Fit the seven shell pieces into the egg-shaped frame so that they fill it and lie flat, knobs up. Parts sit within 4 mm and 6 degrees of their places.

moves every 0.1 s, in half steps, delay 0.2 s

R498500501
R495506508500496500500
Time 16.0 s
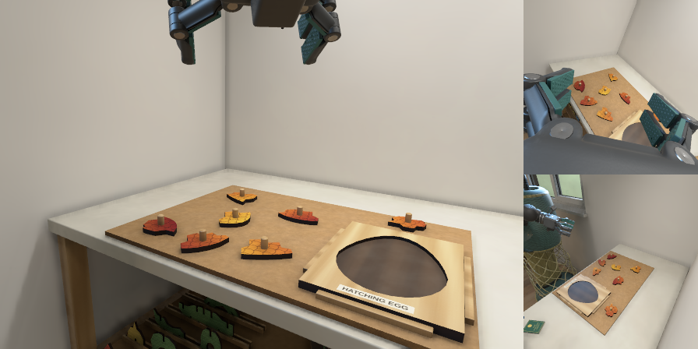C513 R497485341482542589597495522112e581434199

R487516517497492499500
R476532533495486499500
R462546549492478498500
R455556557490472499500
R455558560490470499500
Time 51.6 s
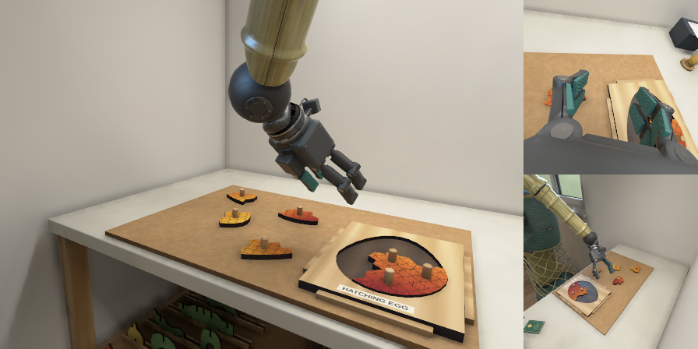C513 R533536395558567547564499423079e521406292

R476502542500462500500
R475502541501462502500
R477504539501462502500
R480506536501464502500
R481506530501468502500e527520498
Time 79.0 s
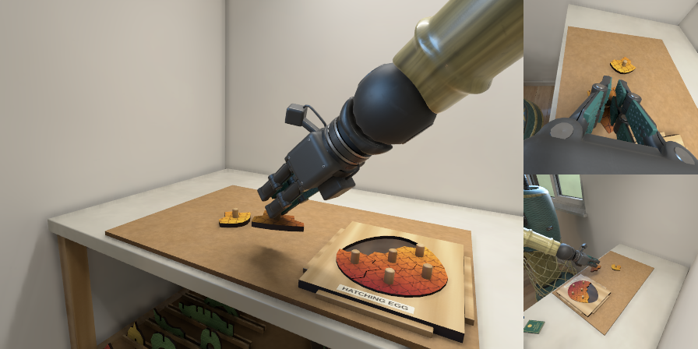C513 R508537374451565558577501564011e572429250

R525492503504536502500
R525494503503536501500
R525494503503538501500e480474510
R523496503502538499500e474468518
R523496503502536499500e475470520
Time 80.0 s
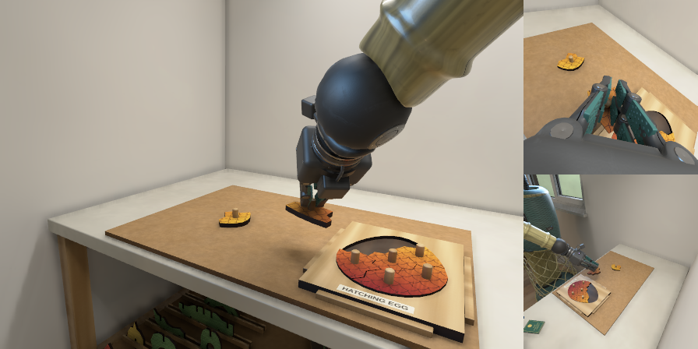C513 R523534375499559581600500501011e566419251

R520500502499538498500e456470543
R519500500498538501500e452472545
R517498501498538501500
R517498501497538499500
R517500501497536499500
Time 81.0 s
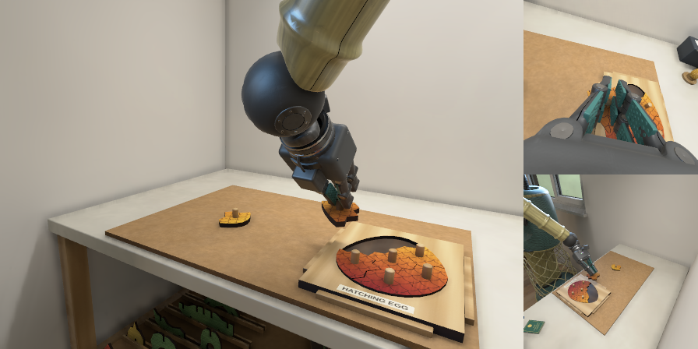C513 R534533375549561562578501438011e546409271

R516502500497536502500e464498538
R516502500497536502500e472504535
R516502500498538504500e477508532
R516504500499538503500
R514504501499536503500
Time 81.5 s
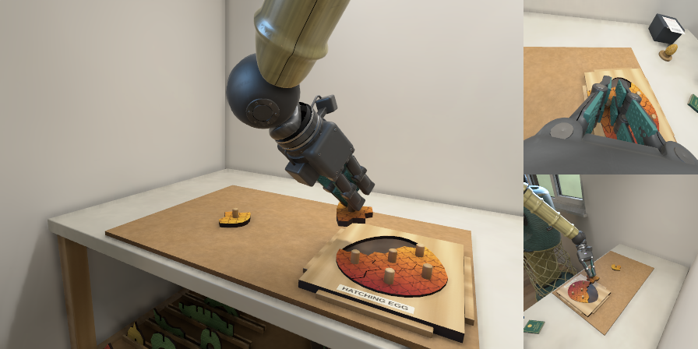C513 R539534375566563541553500415011e538408280

R513506499498536504500
R515506498498536504500
R515508498499536503500
R513514499500536504500
R512524500500532504500
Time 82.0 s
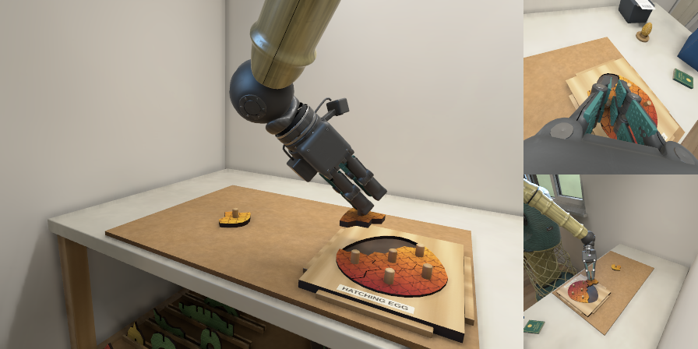C513 R543535375573566516521500402011e535412288

R511532498499528503500
R506532499498518501500
R503528501
R500516500
hold
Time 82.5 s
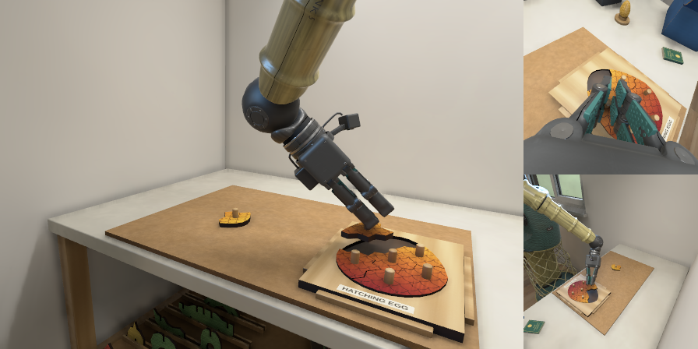C513 R546542375573569496494500400011e534420295

hold
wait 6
R500502500
R500506500
R500508500
R500506500
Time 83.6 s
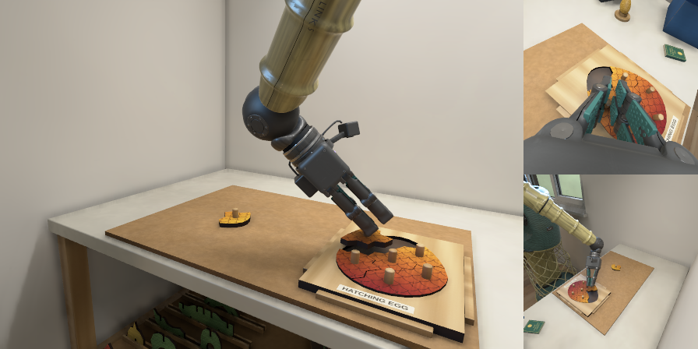C513 R546544375573569495494500400011e534422296

R500504500
R500504500
R500504500
R499502498
R500500496
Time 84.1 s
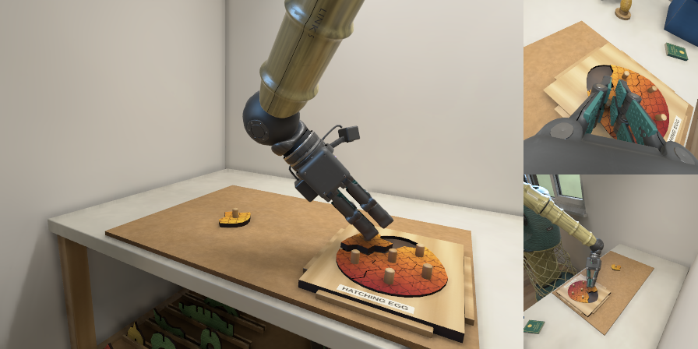C513 R546546375573569495494500400011e534423297

hold
R501500497
R501504497
R499504498
R498504501
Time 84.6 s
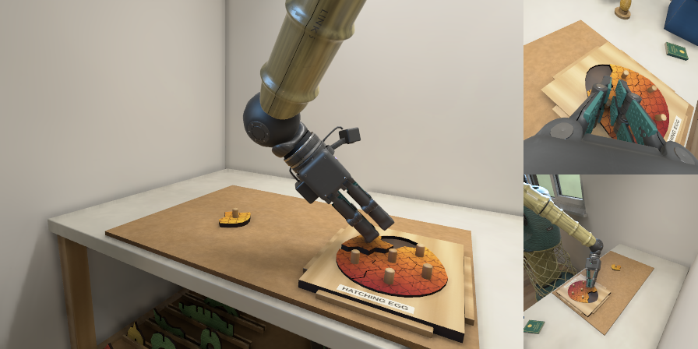C513 R546546374573569496494500400011e535423296

R498504501
R498504501
R497504499
hold
R500502500
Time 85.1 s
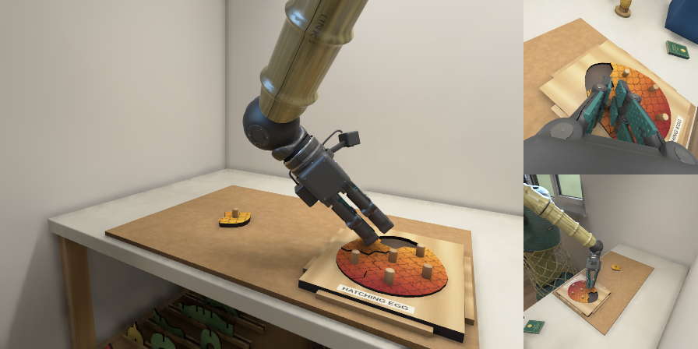C513 R546548374573569495494500400011e535423297

R500502500
hold
R500500500
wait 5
R500500500500500500521
hold
hold
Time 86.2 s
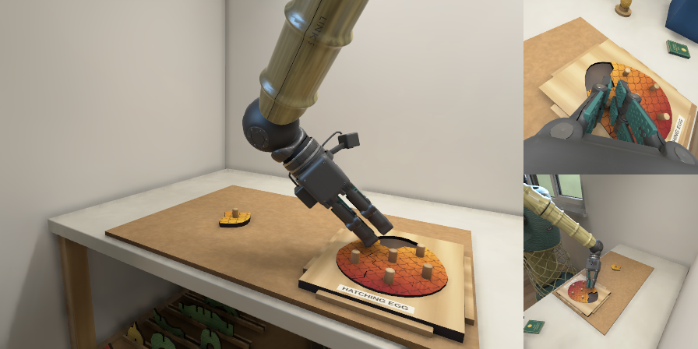C513 R546548374573569496494500400011e535424297

hold
hold
hold
R498480501
R490462503500498500500
R468450517500496500500
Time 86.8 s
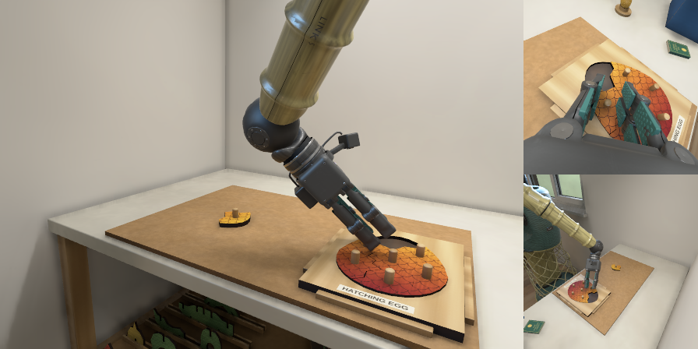C513 R546548374573569495494500400032e535424297

R442450532500492500500
R423464546500490500500
R413478550502488499540
R410490552501486497540
R410494552499484498540
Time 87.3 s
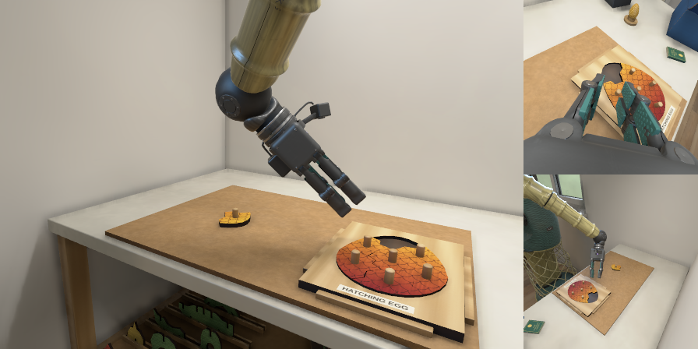C513 R533537382573569500500500400032e528418298

R408498553500484500535
R410498552502482499500
R409500550502480499500
R412500551500480500500
R417504548500482500500
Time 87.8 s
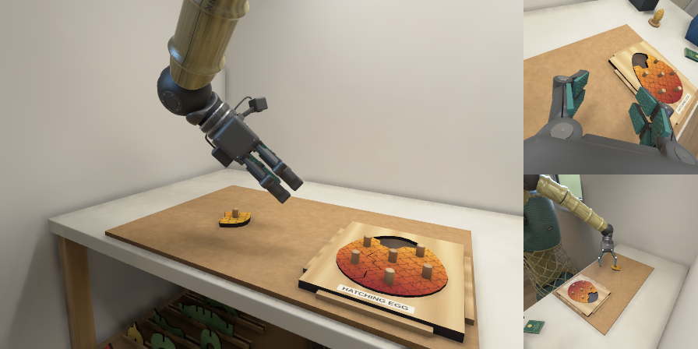C513 R509536396573568512515500401078e514420308

R427506542502484499500
R449510528502488499500
R474512515500492500500
R491510505
hold
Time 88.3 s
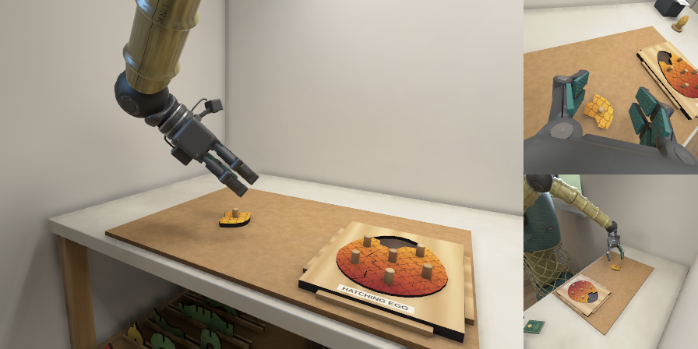C513 R490538406571567521529500404078e502423316

hold
R500498500
hold
hold
hold
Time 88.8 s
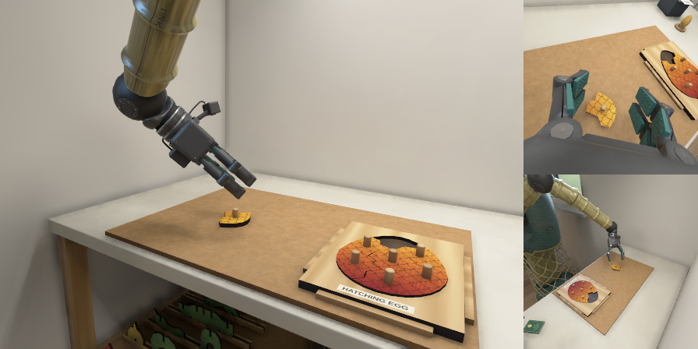C513 R490538407571567522530500405078e501424316

hold
hold
R502500499
hold
hold
R500500500
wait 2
R500508500500500500483
R500518500500500500472
R498530501
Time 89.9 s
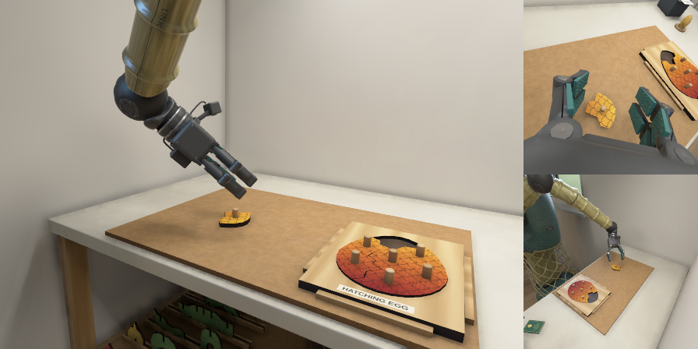C513 R490538407571567522530500405078e501424316

R498538501502500499477
R498538501
R499532498500500500491
R499522498
R500512500
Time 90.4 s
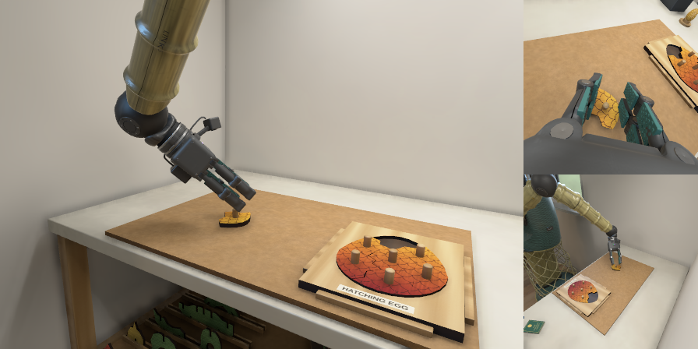C513 R490547407571567522530500405040e500429319

R500506500
hold
R499500498500500500469
hold
hold
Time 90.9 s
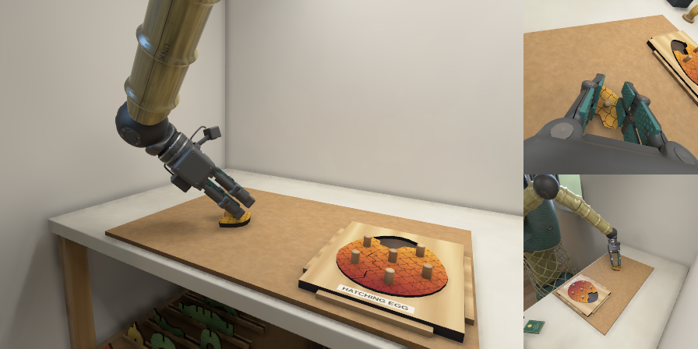C513 R490550407571567522530500405031e500431320

hold
hold
hold
R500480500500498500500
R504462500500496500500
R519448493500486500500
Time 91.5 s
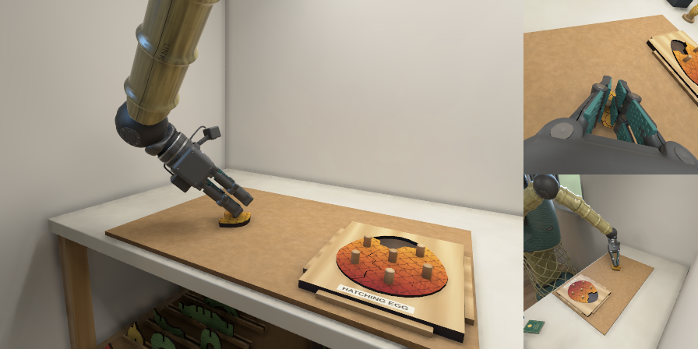C513 R490550407571567522530500405011e500431320

R533446489500474500500
R543458486500466500500
R546474484500464500500
R547486485500462500500
R547488485500462500500
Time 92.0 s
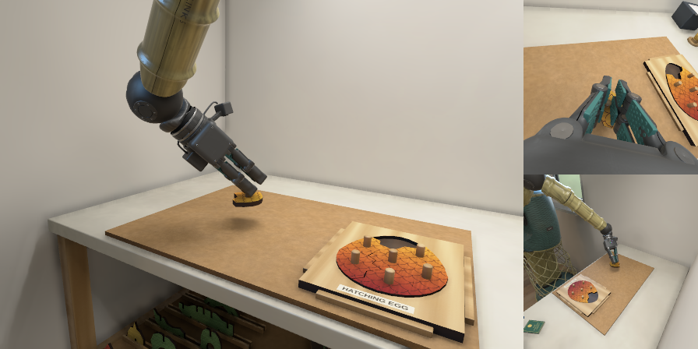C513 R497538404565567537549500413011e508420311

R546490484501462502500
R546492484500464500500
R546492484500464500500
R546494484500464500500e566490439
R546494484500462500500
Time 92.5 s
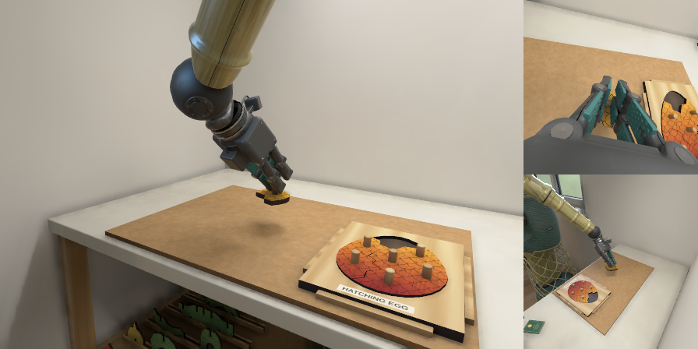C513 R510535400549567557576500435011e526414296

R545496482500462500500
R545498482501462502500
R548498483501462502500
R548496483500464500500
R548496483500464500500
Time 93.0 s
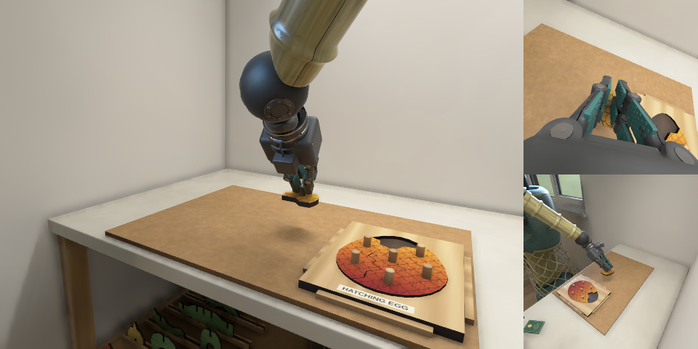C513 R522534396526567570594501465011e545413279

R546498484500462500500
R548498483500462500500
R548500483500464500500
R547500481498464501500
R547500481498462501500
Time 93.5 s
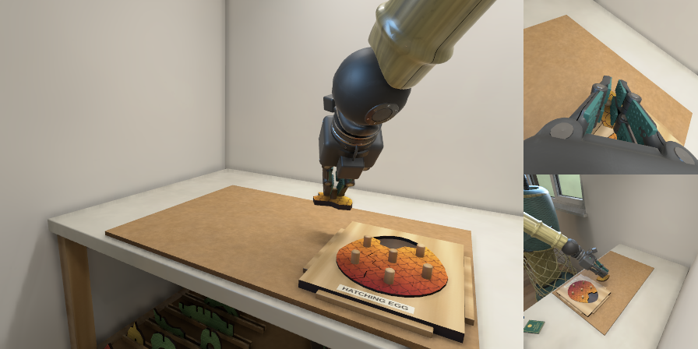C513 R535534391501567575600500499011e559417262

R548500483500462500500
R548504483500464500500
R549506480500464500500
R547508481500462500500
R547514481500464500500
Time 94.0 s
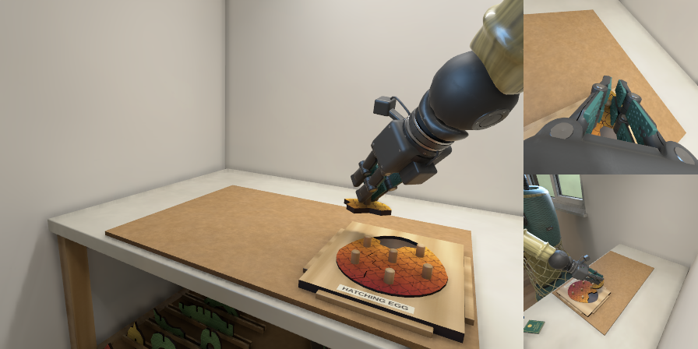C513 R548534386475567570594501533011e566420253

R544528483500468500500e528546497
R536538486500474500500
R521538492500484500500
R505530497
R497516499
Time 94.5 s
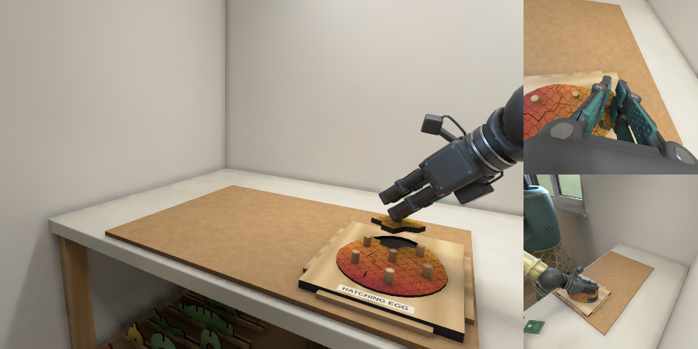C513 R560541382456567560581501559011e572430251

hold
hold
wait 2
R498498501
hold
R498498501
